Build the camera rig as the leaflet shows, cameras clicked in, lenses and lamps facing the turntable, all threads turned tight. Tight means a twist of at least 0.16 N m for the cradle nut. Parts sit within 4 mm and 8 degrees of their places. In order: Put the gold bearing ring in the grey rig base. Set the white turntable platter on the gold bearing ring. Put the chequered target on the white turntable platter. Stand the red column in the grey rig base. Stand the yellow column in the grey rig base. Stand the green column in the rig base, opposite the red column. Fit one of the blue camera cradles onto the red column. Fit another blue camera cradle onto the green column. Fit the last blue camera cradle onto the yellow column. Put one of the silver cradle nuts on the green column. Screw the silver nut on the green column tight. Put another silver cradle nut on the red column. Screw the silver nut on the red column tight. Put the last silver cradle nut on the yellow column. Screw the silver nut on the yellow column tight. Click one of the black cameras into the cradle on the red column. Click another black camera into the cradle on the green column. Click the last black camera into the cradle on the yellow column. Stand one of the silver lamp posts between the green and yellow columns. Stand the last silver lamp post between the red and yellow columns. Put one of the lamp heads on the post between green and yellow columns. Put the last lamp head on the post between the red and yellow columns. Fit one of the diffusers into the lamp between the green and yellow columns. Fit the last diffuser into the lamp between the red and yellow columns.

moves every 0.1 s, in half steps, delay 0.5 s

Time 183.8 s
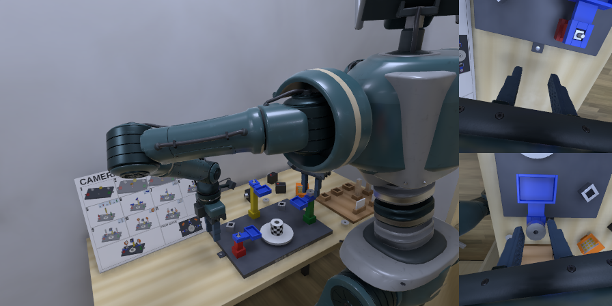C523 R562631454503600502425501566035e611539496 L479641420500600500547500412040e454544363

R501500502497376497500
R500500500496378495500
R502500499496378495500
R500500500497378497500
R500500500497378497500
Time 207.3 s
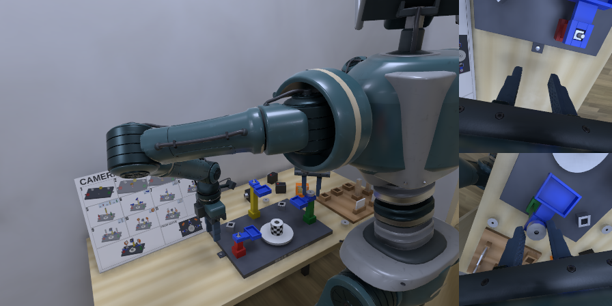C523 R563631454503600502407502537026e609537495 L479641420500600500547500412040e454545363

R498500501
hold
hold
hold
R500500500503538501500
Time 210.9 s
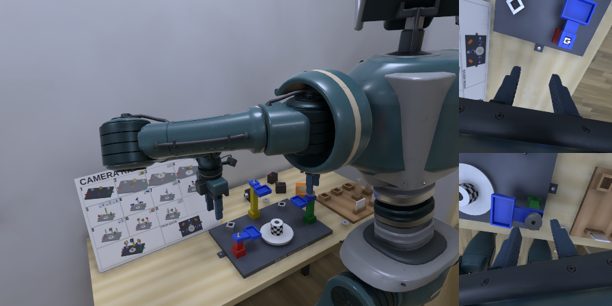C523 R565625454503600502560497580044e618547497 L482622425500600501554501416044e454540360

R541610495497410499500e540582487 L577500610500448500500
R523620498497418499500e532600477 L576502608500448500500
R511610500499432498500e518590477 L577506610502448499500
R502580499500458500500e503560483 L573518605502448499500
R499550498500480500500e496532491 L569538601502448499500
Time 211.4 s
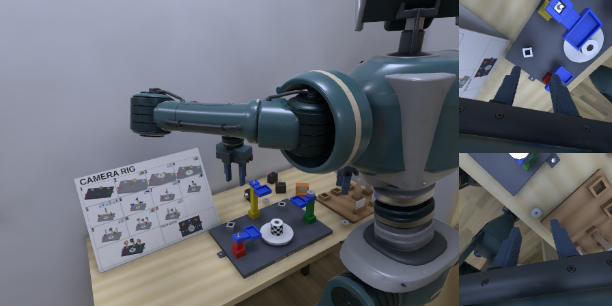C523 R590629451500600502498498600044e637542498 L500612452500600500583500443044e458536390

R500522500500492500500 L560568585502452499500
L545596567502454499500
R500500500 L528620542500456500500
L512628523501460502500
L501624508503466501500e544570507
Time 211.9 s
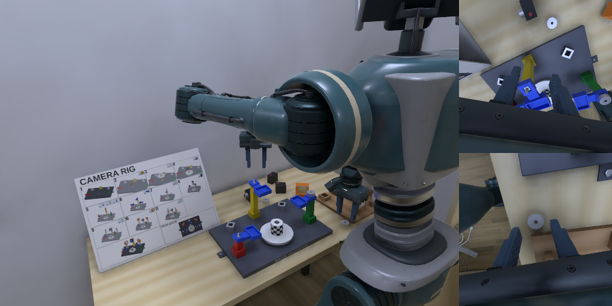C523 R594656451501600500443500582044e643564493 L522616483500600500600500492044e480541424

L496606502503474501500e537558499
L495578498e526544495
L497548499e522528499
L498524501e509514496
Le504506500
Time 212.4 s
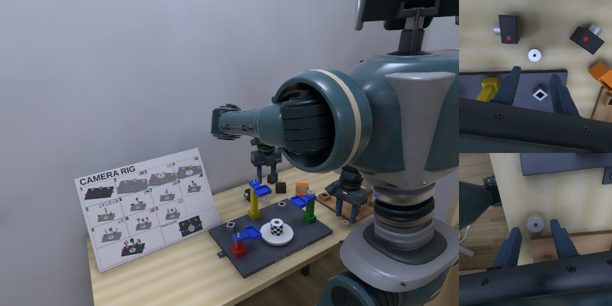C523 R594657451501600500442500582044e643564493 L530642493500600499596500527044e495556432

hold
hold
L497512499500498500500
L497526497
L499530498
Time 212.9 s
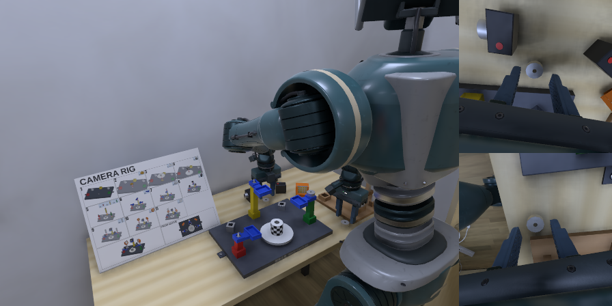C523 R594657451501600500442500582044e643564493 L529657493500600500594500535044e503566432

L500524500
L498516501
L500510500
hold
L500500500
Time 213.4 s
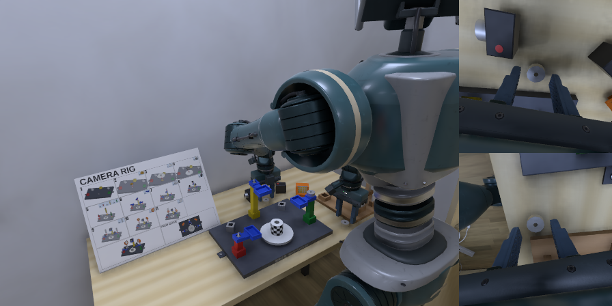C523 R594657451501600500442500582044e643564493 L529661493500600500594500535044e505569432

hold
hold
L500500500501500502460
L500500500501500502460
L500500500500500500462
hold
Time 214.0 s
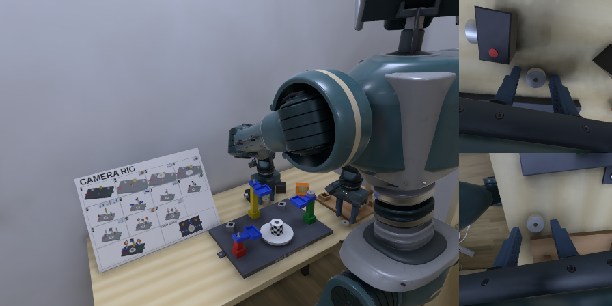C523 R594657451501600500442500582044e643564493 L528663493500600500594500535044e506571432

L500498500
L500492500
L500484500
L500468500
L500450500
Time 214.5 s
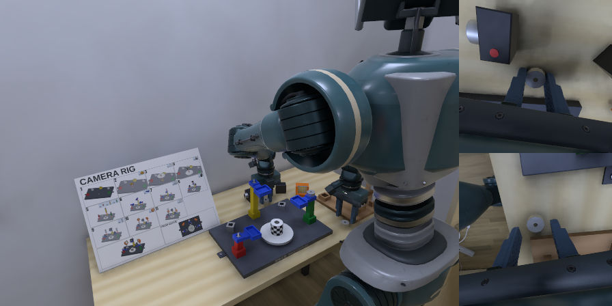C523 R594657451501600500442500582044e643564493 L528663493499600501594500535027e506571432

L500422500e460448504
L500396500500498500500e456432504
L499378498500490500500e454424501
L499372494500480500500e456426493
L493374479500468500500e452426486
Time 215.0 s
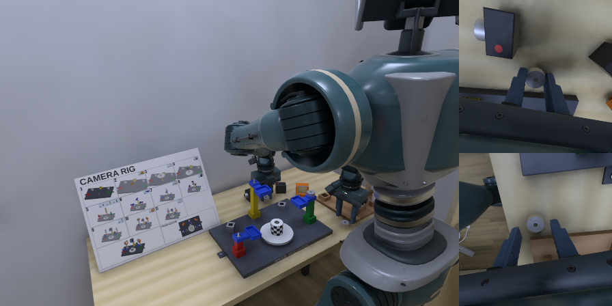C523 R594657451501600500442500582044e643564493 L528658493499600501594500535027e504569432

L484384459498456501500e444428472
L470412428498448501500e428440451
L459446402500444500500e418458433
L452480386500440500500e417476421
L451508380498438501500e425492415
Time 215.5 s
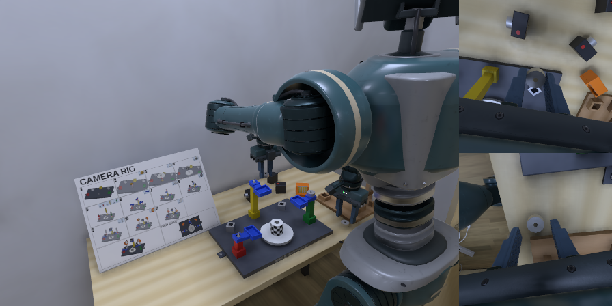C523 R594657451501600500442500582044e643564493 L528629492499600502589500545027e492552432

L450522378498436501500e432500410
L450528378498436501500e441508406
L449532376498436501500e446514397
L449532380499440503500e452514392
L452540381499444503500e462516390
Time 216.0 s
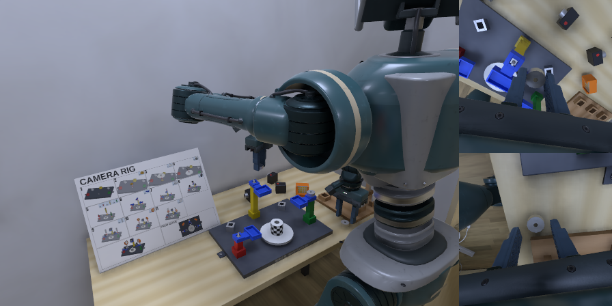C523 R594657451501600500442500582044e643564493 L519613470498600502558500582027e474538418

L454548387498448501500e473522389
L464558409498458501500e483522411
L472566432498466501500
L483556462500482500500
L492540482500494500500
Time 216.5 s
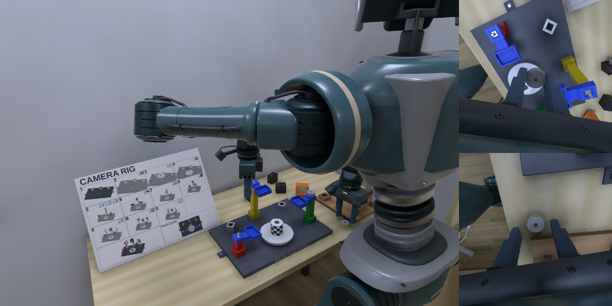C523 R594657451501600500442500582044e643564493 L506620438496600500506500600027e458540392

L498520496
hold
L501500502
L500500500
L500502500
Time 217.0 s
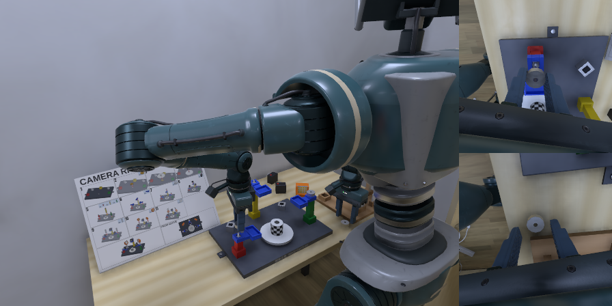C523 R594657451501600500442500582044e643564493 L499635419497600499476500597027e455546372

L498506501
L496512502
L496514502
L498514501
L500514500
L500514500
L500510500
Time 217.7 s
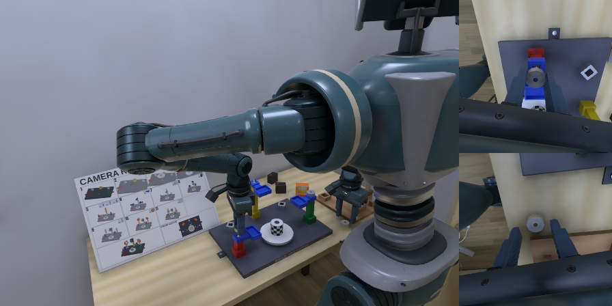C523 R594657451501600500442500582044e643564493 L499637419496600499476501597027e455547372

hold
hold
L500504500499548498500e499490507
L500504500497596497500
L500504500497620497500e500494504
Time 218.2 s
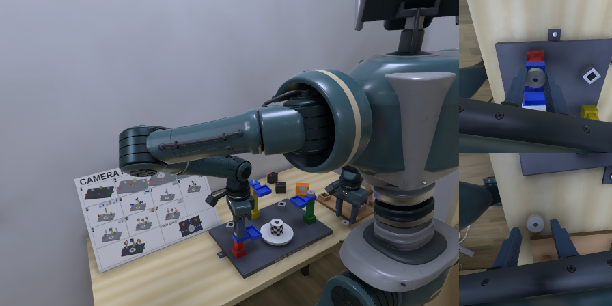C523 R594657451501600500442500582044e643564493 L498641419496600498476501597027e455549373

L500504500497622497500
L500504500497620497500e501506497
L500504500497620497500
L500504500497622497500e500500500
L503504501497620499500
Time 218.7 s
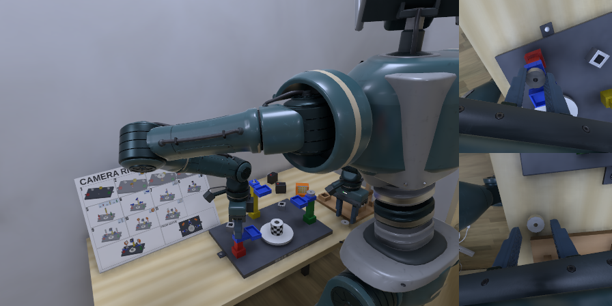C523 R594657451501600500442500582044e643564493 L498641419496600498519502598027e455547374

L503504501497622499500e501504502
L501504502497622497500
L500504500497620497500e502504499
L502504499496620500500e501506502
L502504499497620499500
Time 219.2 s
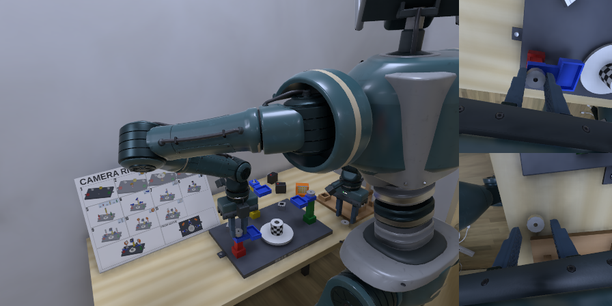C523 R594657451501600500442500582044e643564493 L498641419497600499595504530027e455547374

L503504501497622497500e501504502
L503504501495620498500
L503504501497622497500e500502500
L502504499497622497500
L502504499497620497500e501506497
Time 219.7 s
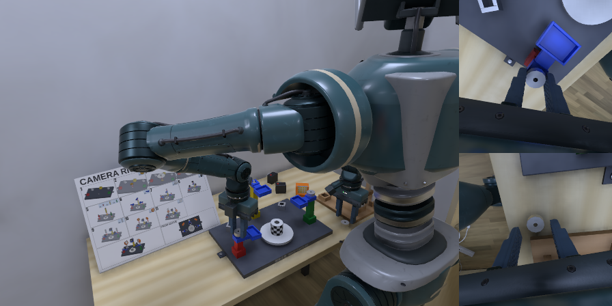C523 R594657451501600500442500582044e643564493 L498641419496600499572502430027e455547374

L502504499497620497500
L502504499497622497500e502506499
L502504499497620499500
L502504499497620497500e501506497
L502504499495622498500
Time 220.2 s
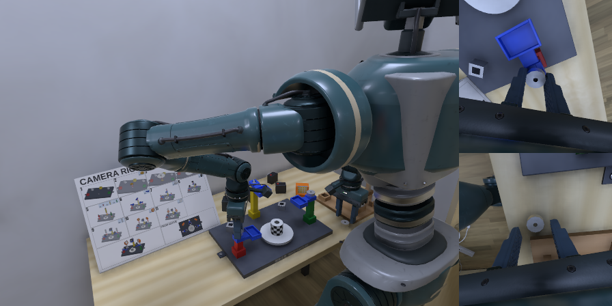C523 R594657451501600500442500582044e643564493 L498641419496600499473498404027e455547375

L500504500497620497500
L502504499497622497500
L500504500497612499500
L500504500497572499500
hold
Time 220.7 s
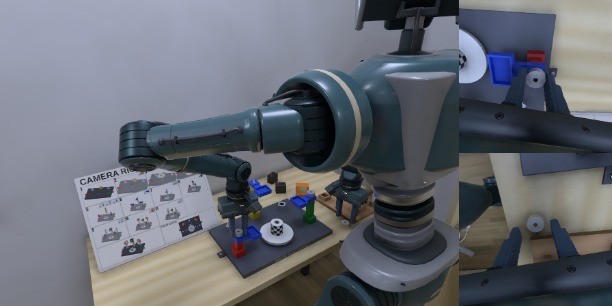C523 R594657451501600500442500582044e643564493 L498641419496600499401496489027e455547375

L500504500500506500500
hold
L500504500500494500510
L500504500503452501508
L500502500503406501500
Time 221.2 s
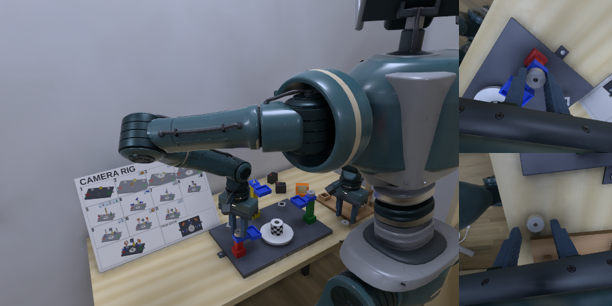C523 R594657451501600500442500582044e643564493 L498641419497600499420498559027e455544377

L500498500503382501500
L500496500503378503500
L500498500503378503500e500516485
L500498500505378502500
L500498500505376502500
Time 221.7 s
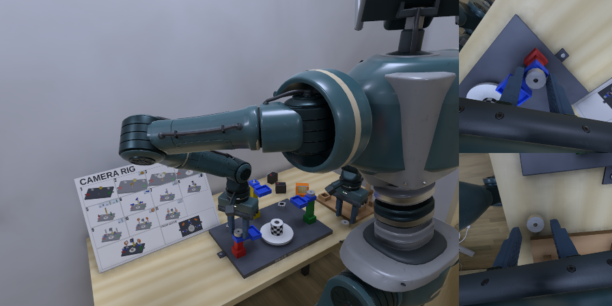C523 R594657451501600500442500582044e643564493 L498642419497600499408497540035e455545377

L500498500505378502500
L500500500503378501500e502514490
L500500500503376501500
L500500500503376501500
L500500500503378503500
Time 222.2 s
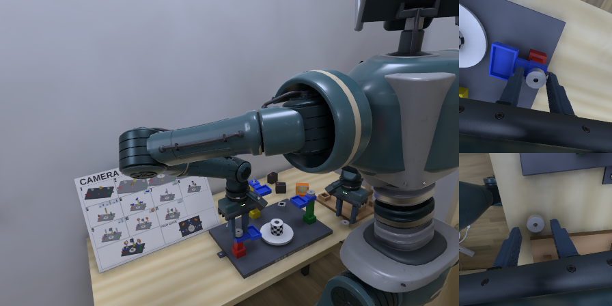C523 R594657451501600500442500582044e643564493 L498641419497600499430497429035e455551371

L500500500503378503500e502510495
L500500500505376502500
L500500500505378502500
L502500499503378501500
L500500500503378501500
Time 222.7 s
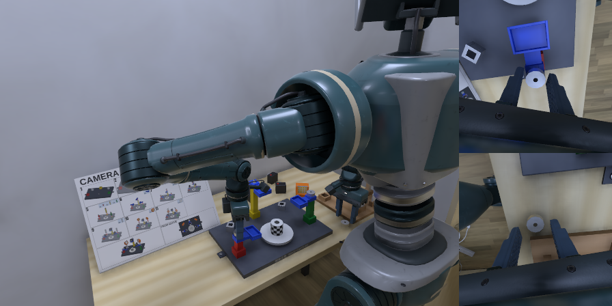C523 R594657451501600500442500582044e643564493 L498641419497600498532500405035e456555368

L500500500504378500500e503508492
L500500500505376502500
L500500500503376503500
L500502500503378501500
L500500500504378500500
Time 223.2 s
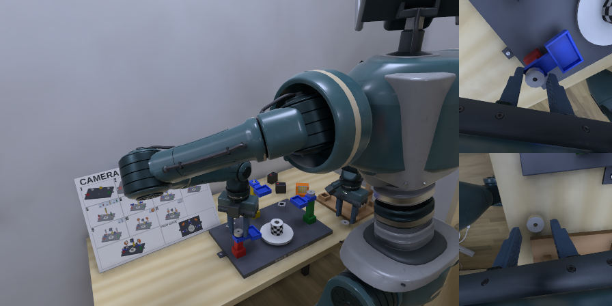C523 R594657451501600500442500582044e643564493 L498640419497600498597503476035e456558366

L500500500505376502500e503508492
L500500500503378503500
L500500500503378501500
L500502500504384500500
L500500500503426501500
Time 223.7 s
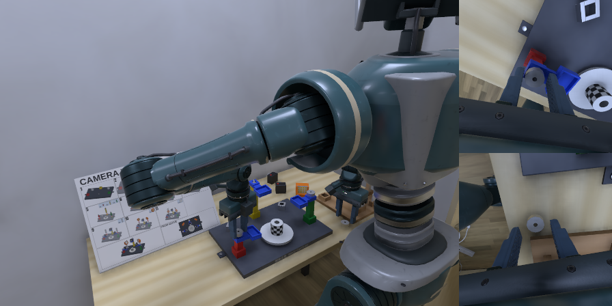C523 R594657451501600500442500582044e643564493 L498641419497600498565503576035e457561364

L500500500500472500500
L500500500500496500500
hold
L502500499500508500488
L500500500500548500500
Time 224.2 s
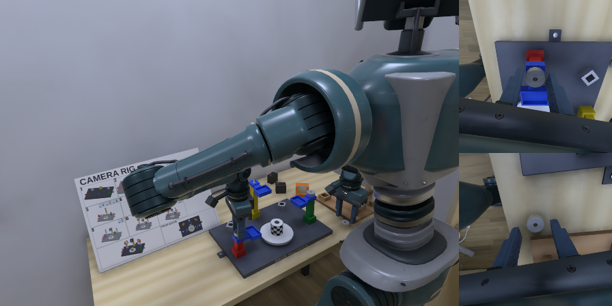C523 R594657451501600500442500582044e643564493 L498641419497600499466500594035e459564361

L500500500497592499500e493484510
L500500500497614499492
L500500500497620499500
L501500502497618499500
L501500502496618500504
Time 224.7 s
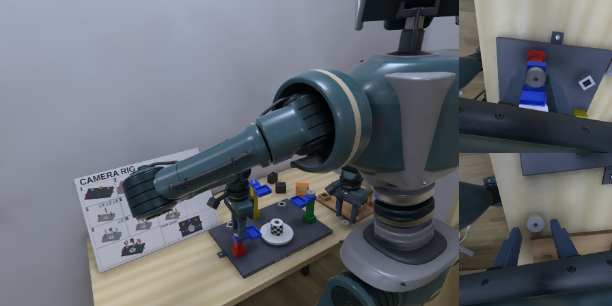C523 R594657451501600500442500582044e643564493 L498641419497600499466500594028e459565361

L501500502496620500500e495486513
L501500502497620497500
L501500502497618497500
L501500502497620497500
L501500502497622499500e495486509
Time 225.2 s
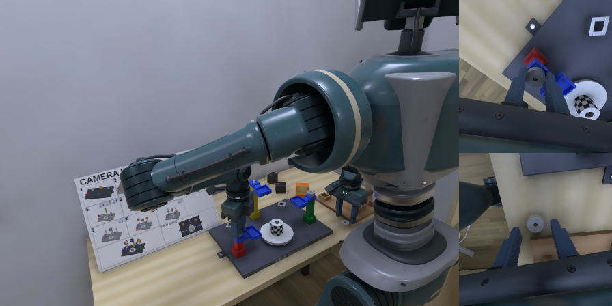C523 R594657451501600500442500582044e643564493 L498641419496600498570504571027e458561363

L501500502497620499500
L503500501497618497500
L503500501497618497500e496484511
L503500501497620497500
L503500501497620497500
